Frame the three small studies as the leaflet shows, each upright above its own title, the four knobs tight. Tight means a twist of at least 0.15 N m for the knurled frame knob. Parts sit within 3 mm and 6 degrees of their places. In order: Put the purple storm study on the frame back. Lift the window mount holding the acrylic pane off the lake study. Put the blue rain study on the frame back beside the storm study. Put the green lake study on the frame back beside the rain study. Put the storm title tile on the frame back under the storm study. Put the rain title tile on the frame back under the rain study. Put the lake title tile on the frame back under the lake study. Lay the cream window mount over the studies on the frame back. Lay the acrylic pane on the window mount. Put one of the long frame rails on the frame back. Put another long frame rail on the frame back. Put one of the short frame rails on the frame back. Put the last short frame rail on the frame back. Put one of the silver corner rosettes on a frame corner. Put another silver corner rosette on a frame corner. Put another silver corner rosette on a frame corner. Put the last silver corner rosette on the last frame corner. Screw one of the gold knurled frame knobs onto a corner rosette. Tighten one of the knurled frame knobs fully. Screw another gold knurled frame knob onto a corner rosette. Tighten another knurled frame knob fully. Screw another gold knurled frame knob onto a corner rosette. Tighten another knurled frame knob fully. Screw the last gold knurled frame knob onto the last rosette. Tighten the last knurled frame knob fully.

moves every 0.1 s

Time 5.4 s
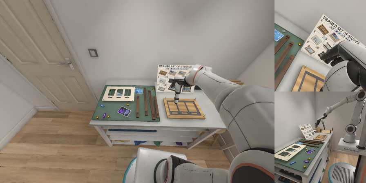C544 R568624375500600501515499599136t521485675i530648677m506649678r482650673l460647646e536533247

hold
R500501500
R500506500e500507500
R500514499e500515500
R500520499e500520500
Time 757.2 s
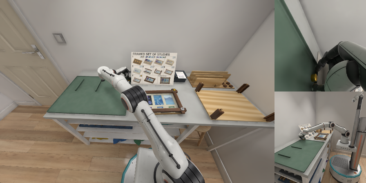C544 R476644442563577508514479597018t519540676i532598680m501561604r484557594l469556584e494579322

R502502499
Rt503498501
hold
R501501499t504498501
R500499498t503500500i497502499m500501501r501500500
Rt502504500i497498499
Ri497499500
R500499499t501504500i498500500
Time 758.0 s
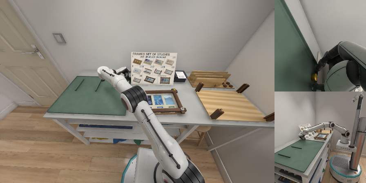C544 R476644442563577507514480597016t520543677i531599679m501561604r485557594l469556584e494579322

Rt501504500i498499500
hold
Rt500503500
Rt500503500
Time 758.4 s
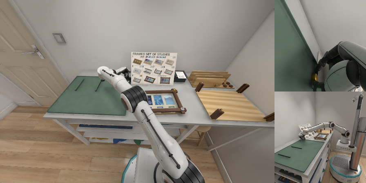C544 R476644442563577507514479597012t521547676i531600679m501561604r485557594l469556584e494579321

Rt500503500
Rt500503500
Rt500503500i498502499
Rt500503500
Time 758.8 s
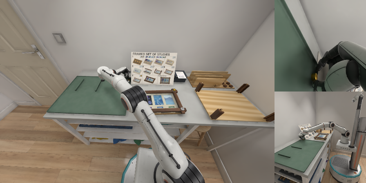C544 R476644442563577508514479597009t521550677i531600679m501561604r485557594l469556584e494579321

Rt500503500i498504500
Rt500503500i499505500
Rt500504500i499505500
Ri499504500
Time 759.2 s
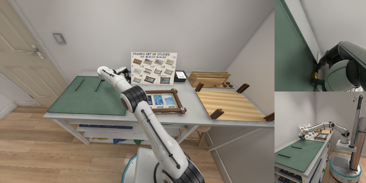C544 R476644442563577508514479597009t521553677i530606679m501562605r485557594l469556584e494579321

Rt500504500i499505500m500500501
Rt500504500i498505500
Ri498505500
Rt500499499i499503500
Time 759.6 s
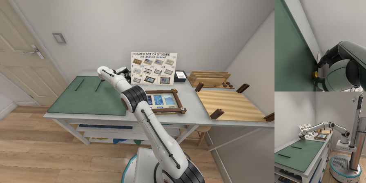C544 R476644442563577508514479597008t521558677i529614679m501562605r485557594l470556584e494579321

Rt501502499i500497500m500500498r500500497l501500498
Rt501503498i500495499m500499495r500500496l501500496
Rt500500501i499502500m500500501r500500501l501500501
Rt500499501i498499500r500500502
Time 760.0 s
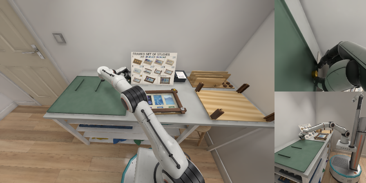C544 R476644442563577508514479597005t522559676i528612679m501561602r485557591l470556582e494579321

Ri497499500
Rt500502500i498499500
Ri498498500
hold
Ri498498500
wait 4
Ri498498500
Rt500498500
Ri498503500
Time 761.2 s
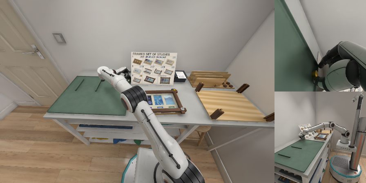C544 R476644442563577508514479597007t522559677i525614679m501561604r485557594l470556585e494579321

Rt500502499i499499500m500501500r500500499l501500499
Rt500505498i499495499m500500496r500500496l501500496
Rt500501500i499500500m499501501r501500500l501500500
Ri498498500r500500501
Ri498498500
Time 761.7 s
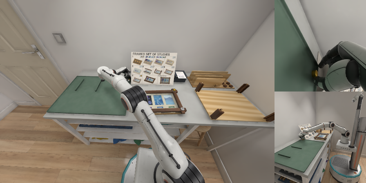C544 R476644442563577508514479597007t521560676i525615679m501561604r485557593l470556584e494579321

Ri498498500l500500501
Ri498498500m500501501
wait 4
Rt500497500
Ri498502500
Rt500502499i498498500m500501500r500500499l501500499
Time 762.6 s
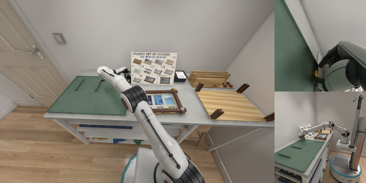C544 R476644442563577508514479597010t521557676i524617679m501561604r485557594l469556585e494579321

Rt501506498i499495499m500500496r500500496l501501496
Rm500499495
Rt500503499i499496500m500499495r500500496l501501496
Rm500499495r500501496l501501497
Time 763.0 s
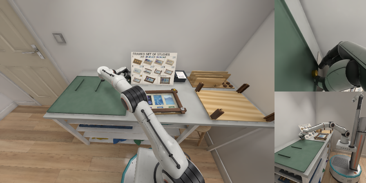C544 R476644442563577508514479597002t522563675i524612678m502561599r485557589l469557580e494579321

Ri499499500m500500495r500501496l501501497
Rt500501500i499499500m500500496r500501496l501501497
Rt500493502i499501500m500501504r500500503l501499503
Rt499497502i499496500m500501510r500499508l501498507
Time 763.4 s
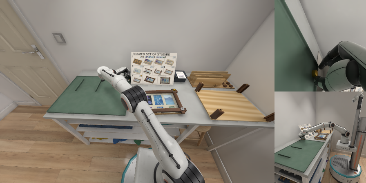C544 R476644442563577508514479597005t522560676i522612679m502561598r485557588l469557579e494579321

Rl501498507
Ri499496500
R501499497497495499500
R501500496492487498500m500502503
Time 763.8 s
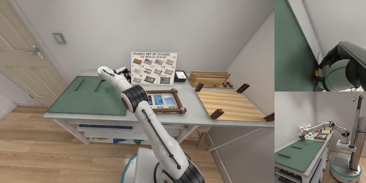C544 R476644441564576508508483598004t521560677i523612679m502560603r485557593l470556584e495578321

R501501496492487498500i499496500
R501502496495491499500t500500499i499499500
R501502498497495500500t501504498i499495499m500502500r500501498l501500498
R502500499t500499500i499497500m500502503r500501500l501500500
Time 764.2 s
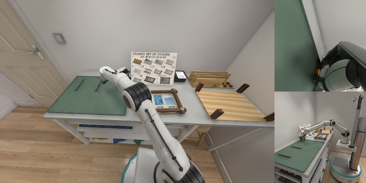C544 R476645441564576511495490599003t521562675i523612678m501561602r485557593l470556583e498572319

Rt500499501i499496500r500500501
hold
Ri498497500
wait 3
Ri499496500
Rt500499500i499498500m500502501r500500499
Rt500502499i499495500m500501498r500500496l501500497
Rt501502499m500500496l501500496
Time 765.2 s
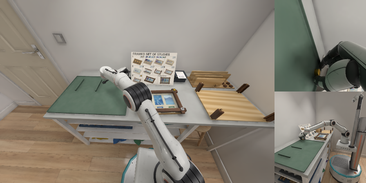C544 R476645441564576510496490599003t521562676i523614679m501561602r485557593l470555584e498572319

R501499499m500499495r500500496
Rt501502499i500496499m500500495r499501496l501501496
Rt500502499i499496499r499501496
Rt500502500m500501497r500501496l501501497
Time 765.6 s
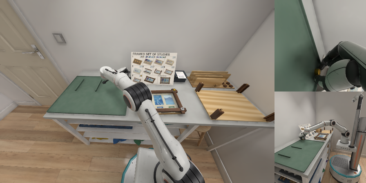C544 R476645441564576510496490599000t522565674i522608678m502560596r485557587l470557579e498572319

Rm500501497r500501496l500501497
Rt500503500i500497500m502501498r500501496l500501497
R501499498498500500500t501506498i501492499m503501498r500501497l500501497
R500499498496500500500t500504499i500495500m503501498r500501497l500501497
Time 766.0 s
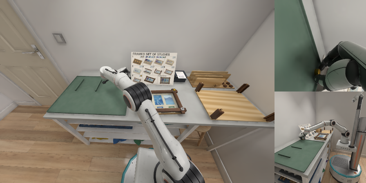C544 R476645441564576510496490599000t522566675i522607678m503561593r485558583l469558575e498572319

Rt500502500i500497500m502502498r500502498
R501499498m502502498r500502498
R501499498499500500500t501504499i501495499r500502499
Rt501505498i501494499m502501499r500502499
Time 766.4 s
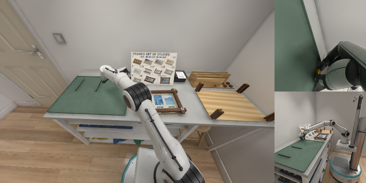C544 R476645440564576507495494600000t521567675i521606678m507564590r485560580l468559573e498573319

Rm501500499r500501499
Rm501500499
Rt501506498i501494499
R500499498l501501500
R499499496i501493499m501500500
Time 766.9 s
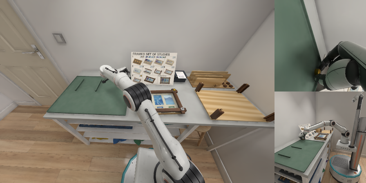C544 R476645440564576507496495600000t522567675i522606678m508564589r485561580l469559572e498573319

R496498491t501507498i501492499
R493498486i501491499
R490498481t501508497i501490499
R488498478t501509497
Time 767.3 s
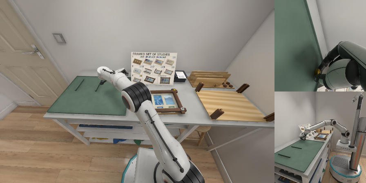C544 R472645434564576507495494600000t522568675i522605678m509564589r485561580l469560572e497570317

R487498476
R487498476
R487499477
R489499480
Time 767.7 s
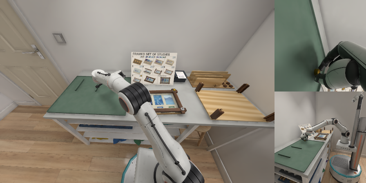C544 R466645424564576508495494600000t522568676i522605678m509564589r485561580l469560572e495566311

R493499485
R496499490
hold
hold
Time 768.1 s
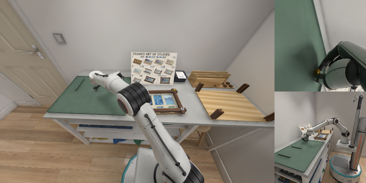C544 R464645421564576507495494600000t522568676i522605678m509564589r485561580l469560572e494565309

hold
Rt501507498i501493499
Rt500502500i500498500
Rt500499500i500501500
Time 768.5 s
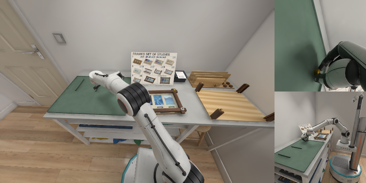C544 R464645421564576507496495600000t521567676i522605678m509564589r485561580l469560572e494565310

Ri500502500
Rt500498499i500502500
Rt500498500i500502500
Rt500490500i500506500m500499503r500499502l500499502
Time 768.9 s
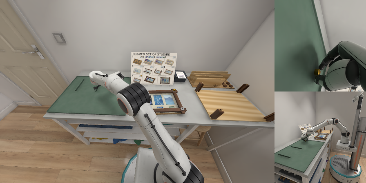C544 R464645421564576507496495600000t521564676i522609678m509564589r485561580l469560572e494565310

Rt500478501i500511500m500499508r500496505l501497504
Rt500473501i500508500m500499508r501496506l501497508
Rt500476501i500503500m500500509r500498508l501499505
R500498499i500498500m500499508l501500503
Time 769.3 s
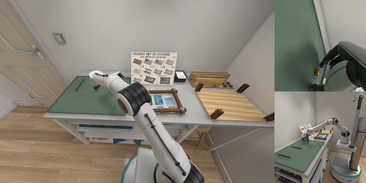C544 R464645421564576507496495600033t521535677i522617678m509562600r486557588l469557580e494565310

R500495499t500493500i500497500m500499506r500501505l500500502
R501492499501500501500i500496500r500500503l500500502
R502487500500501504500i500496500m500500501r500500503l500500502
R503483501499501508500t500490500i500505500m500500501r500500502l501500502
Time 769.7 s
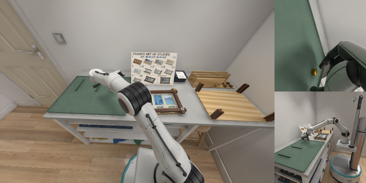C544 R464641421561579506497495600035t521531677i522613678m509562605r486557593l469557582e496564309

R504479503499501514500t500485500i500512500
R505476505499502521500i500511500l501499502
R508476506498503527500i500504500
R508477506497503529500i500498500
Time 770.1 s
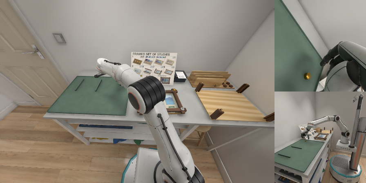C544 R465633423534594503501497600055t521517677i522624678m509561605r486557594l470556584e505555306

R508479506498503528500i500496500
R507482506498502525500i500496500
R506487504499502519500i500496500
R504491502500501512500i500497500
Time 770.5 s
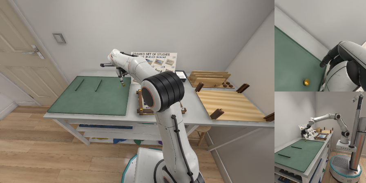C544 R465627425503600500504500600053t521516677i522619678m509561605r486557594l470556584e515548303

hold
R501498499500500502500
hold
hold
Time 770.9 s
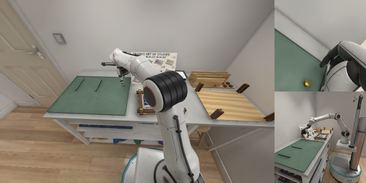C544 R465627426500600500504500600052t521516677i522618678m509561605r486557594l470556584e517547302

hold
Rt500496500i501505501m499500507
Rt500486501i505512502m498505532
Rt500475500i507523500m498537561
Rt501476499i508521499m501572561
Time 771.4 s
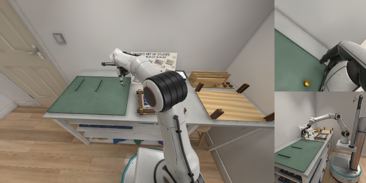C544 R465627426500600500504500600092t521496678i528637679m507582658r486557594l470556584e517547302

Rt500483498i505512499m502579535
Ri505508498m502542508
Ri503504499m501520499
hold
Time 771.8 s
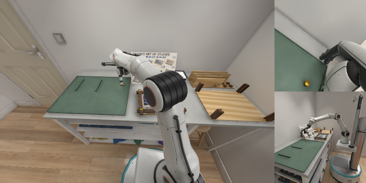C544 R465627426500600500504500600136t521485675i534648677m509645678r486557594l470556584e517547302

hold
R501506499t500507501i500496501m500497500
R501512499t500513502i500490501m500490500
R501510499t500516501i500487500m500488500
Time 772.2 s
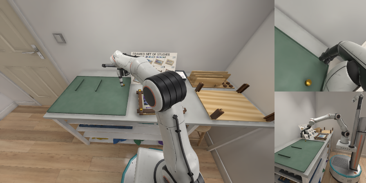C544 R465630426500600500504500600124t521495677i534640678m509641678r486557594l470556584e517548303

Rt500513500i500489500m500488500
Rt500510500i500489500m500488500
Rt500512500i500487500m500488500
Rt500514500i500489500m500488500
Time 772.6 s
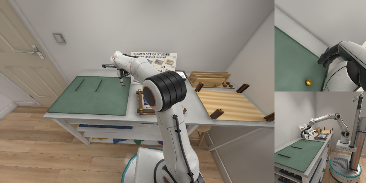C544 R465630426500600500504500600092t521511677i534624678m509625678r486557594l470556584e517548303

Rt500511500i500489500m500488500
Rt500510500i500488500m500488500
Rt500509500i500488500m500488500
Rt500509500i500488500m500488500
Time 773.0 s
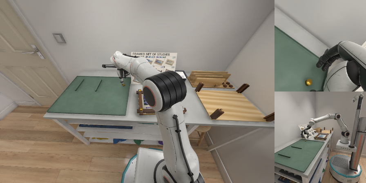C544 R465630426500600500504500600067t521522677i534611678m509612678r486557594l470556584e517548303

Rt500509500i500488500m500488500
Rt500509500i500488500m500488500
Rt500509500i500494500m500495500
Rt500503500i500496500m500495500
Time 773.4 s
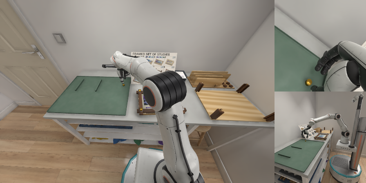C544 R465630426500600500504500600041t521535677i534597678m509598678r486557594l470556584e517548303

Rt500504500m500498500
Rt500501500i500498500
Rt500506499i500496499m500497499r500500498l500500498
Rt500501500i500500499m500499500r500500501l500500501
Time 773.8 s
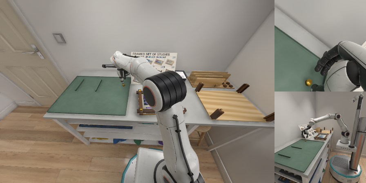C544 R465630426500600500504500600034t521539676i534593678m509594677r486557593l470556583e517548303

Ri500501500r500500501l500500501
Rt500499500
Rm500501500
hold
R500502499
R500507499
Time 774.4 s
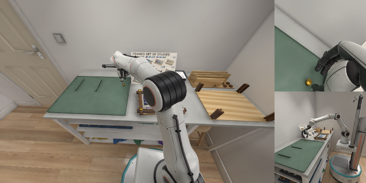C544 R465631426500600500504500600036t521538676i534595678m509595678r486557594l470556585e517548303

R500515499
R500522500
R500525500
R500522499
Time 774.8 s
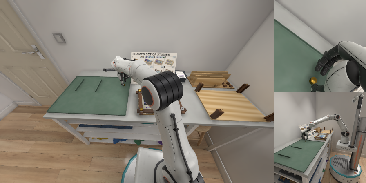C544 R465640426500600500504500600036t521538676i534595678m509595678r486557594l470556585e515550305

R500514499
R501508499
R501505498
hold
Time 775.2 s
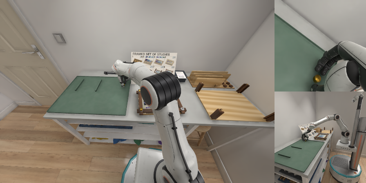C544 R465645426500600500504500600036t521538676i534595678m509595678r486557594l470556585e515550306

R501501499
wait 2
R501500499
R501499499t500502500i500498500m500497500
Rt500504500i500495500m500495500
hold
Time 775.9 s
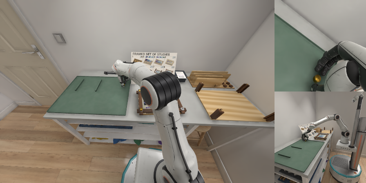C544 R465644426500600500504500600032t521540676i534593678m509593678r486557594l470556585e515550306

Rt500504500i500495500m500495500
Rt500503500i500495500m500495500
Rt500503500i500495500m500495500
Rt500503500i500495500m500495500
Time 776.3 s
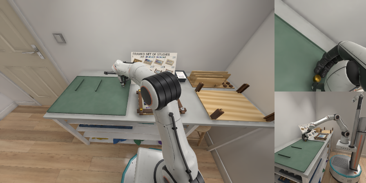C544 R465644426500600500504500600021t522543676i534587678m509586678r486557594l470556585e515550306

Rt500504500i500495500m500495500
Rt500504500i500495500m500495500
Rt500504500i500494500m500495500
Rt500502499i500498499m500499499
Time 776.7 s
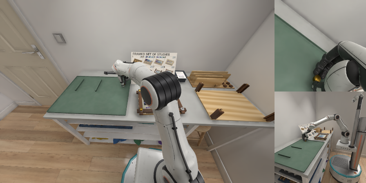C544 R465644426500600500504500600014t522546677i534582679m509581679r486557594l470556585e515550306

Rt500507498i499498498m500498498r500500497l501500498
Rt501512496i499496498m500496497r500500496l501501496
Rt501513497m499495498r500500496
R501498499i499494499r500500496l501501496
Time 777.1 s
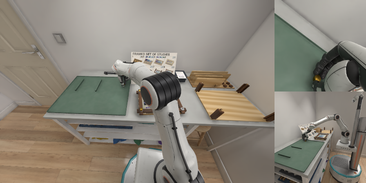C544 R465645426500600500504500600012t522548676i534582678m509581677r486557590l470556581e515550306

R500496499m499494498r500500496l501501497
R500493499i498494498r500500496l501501497
R501484499r500501496l500501497
R501475499
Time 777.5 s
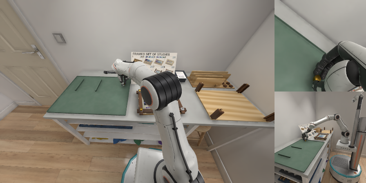C544 R465642426500600500504500600012t521548676i533582678m508581678r486557586l470558577e515550305

R501464500m500495498r499501496l500501497
R501461500500501500500
R501466499i499494498r499501497l500501497
R500477499
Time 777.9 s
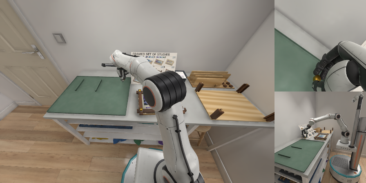C544 R465627426500600500505500600012t521548676i533582678m508581678r486558582l469559574e517548303

R500488499r500502498
hold
hold
Rr500502499 B499500500
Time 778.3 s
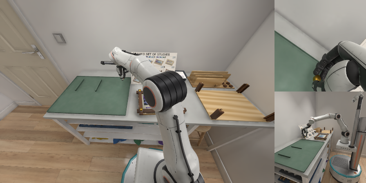C544 R465624426500600500505500600012t521548676i533582678m508581678r486560580l469559573e517547302

B490499500
B475498500
B461497501
B454496501
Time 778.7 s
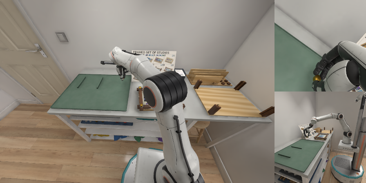C545 R465624425500600500505500600012t521548676i533582678m508581678r486561580l469559572e517547302

B456496501
B466497500
B482499500
hold
